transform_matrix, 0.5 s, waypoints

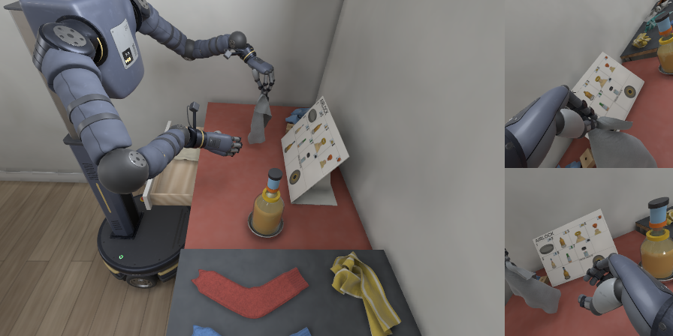R 464 -61 973, 36 78 -51, 91 -40 3, 26, tips 15 26 124, 21 67 126, 4 67 125, -13 68 121, -28 70 110. L 581 164 1062, 25 -16 -95, -80 52 -30, 0, tips 15 -40 125, 22 -50 126, 4 -50 126, -13 -47 122, -28 -49 110. Base. Camera 492 -847 1572, 5 73 -69, 100 1 8
right matrix: 0.185 0.914 0.360 0.464 0.474 -0.404 0.782 -0.061 0.861 0.026 -0.509 0.973; gripper: 0.026; thumb: 0.015 0.026 0.124; index: 0.021 0.067 0.126; middle: 0.004 0.067 0.125; ring: -0.013 0.068 0.121; little: -0.028 0.070 0.110
left matrix: -0.546 -0.799 0.250 0.581 -0.838 0.523 -0.159 0.164 -0.003 -0.297 -0.955 1.062; gripper: 0.000; thumb: 0.015 -0.040 0.125; index: 0.022 -0.050 0.126; middle: 0.004 -0.050 0.126; ring: -0.013 -0.047 0.122; little: -0.028 -0.049 0.110
base: 0.000 0.000 0.000

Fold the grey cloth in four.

right matrix: 0.212 0.905 0.369 0.462 0.453 -0.426 0.783 -0.059 0.866 0.001 -0.501 0.972; thumb: 0.015 0.026 0.125; index: 0.021 0.067 0.125; middle: 0.004 0.068 0.125; little: -0.028 0.069 0.110
left matrix: -0.540 -0.798 0.268 0.576 -0.842 0.512 -0.170 0.149 -0.001 -0.317 -0.948 1.094; thumb: 0.016 -0.057 0.118; index: 0.020 -0.039 0.121; middle: 0.005 -0.045 0.123
